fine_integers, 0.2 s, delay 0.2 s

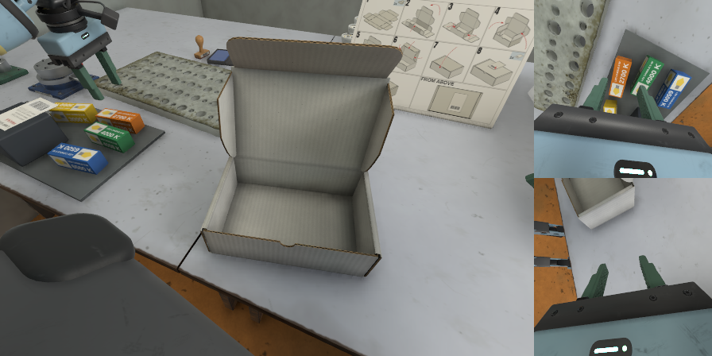R 560 -145 914, -9 49 -86, 98 18 0, 55. L 463 626 881, 8 2 -100, -94 -32 -8, 52. Base. Head 33 48. Camera 228 43 1145, 56 37 -74, 55 -84 0
56007,-14543,91402,-17281,-20764,-4687,5541,46277,62585,88106,-25012,17951,-818,5241,0,0,0,5767,8364

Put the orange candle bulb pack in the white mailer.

55990,-14511,91419,-17281,-20764,-4686,5541,46538,64928,83929,-25449,18413,-67,5241,-18,4,1,5763,8364
